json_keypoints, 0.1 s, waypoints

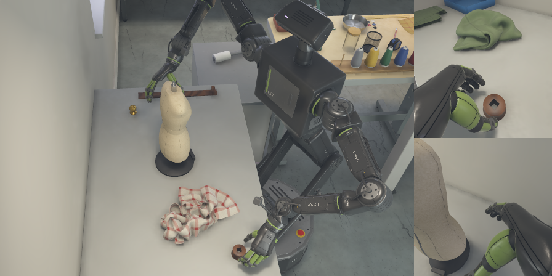R 394 -331 239, 15 56 -81, 97 -25 0, 96, tips 15 -21 118, 21 115 119, 4 115 120, -13 116 116, -28 113 96. L 473 311 50, 32 -37 -87, -76 -66 0, 67, tips 15 -6 125, 21 -88 125, 4 -89 125, -13 -86 121, -27 -85 110. Base. Camera 1084 831 1509, -41 -52 -75, -82 58 4
{"right": {"points": [376.0, -398.2, 336.8, 337.9, -316.3, 238.8, 450.1, -345.6, 239.3], "thumb": [15.2, -21.2, 117.8], "index": [21.0, 114.5, 119.2], "middle": [4.0, 115.4, 120.4], "ring": [-12.9, 115.6, 116.4], "little": [-28.0, 113.1, 95.9]}, "left": {"points": [434.9, 355.6, 154.3, 440.3, 282.3, 49.9, 506.0, 339.2, 49.5], "thumb": [15.0, -6.4, 124.6], "index": [21.0, -87.9, 125.4], "middle": [3.8, -88.9, 125.1], "ring": [-12.6, -86.4, 121.3], "little": [-27.2, -85.5, 110.3]}, "base": [0.0, 0.0, 0.000]}

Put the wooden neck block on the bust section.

{"right": {"thumb": [15.7, -21.2, 117.7], "index": [21.4, 114.3, 119.1], "middle": [4.0, 115.8, 120.2], "ring": [-12.8, 115.7, 116.4], "little": [-27.7, 112.6, 95.9]}, "left": {"points": [445.7, 344.1, 130.0, 454.6, 273.8, 25.7, 513.3, 324.2, 25.5], "thumb": [15.0, -10.2, 124.6], "index": [21.0, -82.9, 125.4], "middle": [3.8, -83.8, 125.1], "ring": [-12.6, -82.8, 121.3], "little": [-27.7, -84.6, 109.2]}, "base": [0.1, -0.2, 0.000]}
